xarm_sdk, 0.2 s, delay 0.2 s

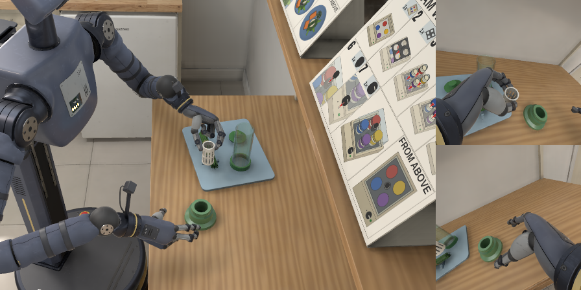R 489 -186 104, 25 78 -58, 95 -30 0, 96, tips 15 -9 124, 23 101 126, 6 102 125, -10 40 66, -22 39 59. L 496 69 154, 35 -71 -61, -90 -44 0, 31, tips 15 -22 124, 23 -68 125, 7 -68 125, -10 -43 56, -22 -42 50. Base. Camera 730 -928 1175, -14 70 -70, 96 27 7
right.set_servo_cartesian([488.7, -186.2, 104.3, 179.7, -54.8, 72.6])
right.set_gripper_position(846)
right.move_thumb(14.7, -9.0, 124.0)
right.move_index(23.1, 100.7, 125.9)
right.move_middle(6.3, 102.3, 125.3)
right.move_ring(-10.2, 40.1, 65.7)
right.move_little(-21.5, 38.7, 59.3)
left.set_servo_cartesian([495.6, 69.2, 154.4, -179.8, -52.1, -63.7])
left.set_gripper_position(274)
left.move_thumb(15.3, -22.0, 124.4)
left.move_index(23.5, -67.7, 125.1)
left.move_middle(6.6, -68.1, 125.0)
left.move_ring(-10.0, -43.0, 55.8)
left.move_little(-21.8, -41.8, 50.5)
base.move(0.0, 0.0, 0.0)

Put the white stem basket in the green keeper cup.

right.set_servo_cartesian([488.5, -186.2, 104.0, 179.7, -54.9, 72.6])
right.set_gripper_position(850)
right.move_thumb(14.7, -9.9, 123.3)
right.move_index(23.3, 102.7, 125.3)
right.move_middle(6.3, 102.1, 125.3)
right.move_little(-21.2, 38.6, 59.2)
left.set_servo_cartesian([512.5, -29.0, 150.9, -180.3, -52.2, -67.5])
left.set_gripper_position(144)
left.move_thumb(16.2, -36.2, 121.6)
left.move_index(22.5, -59.9, 123.2)
left.move_middle(6.3, -61.8, 123.0)
left.move_ring(-10.2, -43.2, 55.7)
left.move_little(-21.0, -41.0, 50.9)
